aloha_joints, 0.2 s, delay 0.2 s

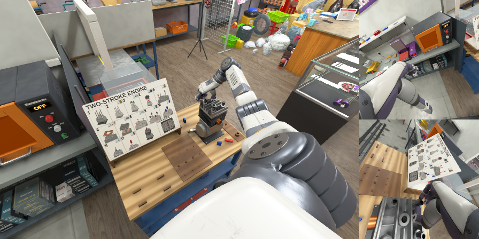R joints 33 50 12 43 68 -94 -90, 491 -616 241, 0 0 -100, 62 79 0, 10, tips 17 29 106, 18 65 108, 6 43 74, -10 40 66, -22 39 60. L joints -13 67 52 118 85 -95 16, 396 466 514, 0 -17 -99, -100 -1 0, 96, tips 15 12 123, 21 -106 124, 4 -106 125, -13 -107 122, -28 -104 102. Torso joints 904. Base. Head -44 47. Camera 108 -56 816, 49 -48 -73, -70 -72 0
[-0.227, 1.173, 0.909, 2.051, 1.477, -1.653, 0.278, 1.00, 0.015, 0.012, 0.123, 0.021, -0.106, 0.124, 0.004, -0.106, 0.125, -0.013, -0.107, 0.122, -0.028, -0.104, 0.102, 0.575, 0.874, 0.213, 0.745, 1.188, -1.649, -1.576, 0.11, 0.017, 0.029, 0.106, 0.018, 0.065, 0.108, 0.006, 0.043, 0.074, -0.010, 0.040, 0.066, -0.022, 0.039, 0.060, 0.904, 0.000, 0.000, 0.000, -0.770, 0.819]

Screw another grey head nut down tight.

[-0.227, 1.173, 0.909, 2.052, 1.477, -1.652, 0.279, 1.00, 0.015, 0.012, 0.123, 0.021, -0.106, 0.124, 0.004, -0.106, 0.125, -0.013, -0.107, 0.122, -0.028, -0.104, 0.102, 0.707, 0.880, 0.119, 0.596, 1.160, -1.713, -1.759, 0.11, 0.018, 0.029, 0.106, 0.018, 0.065, 0.108, 0.006, 0.044, 0.074, -0.010, 0.040, 0.066, -0.021, 0.039, 0.059, 0.904, 0.000, 0.000, 0.000, -0.769, 0.819]
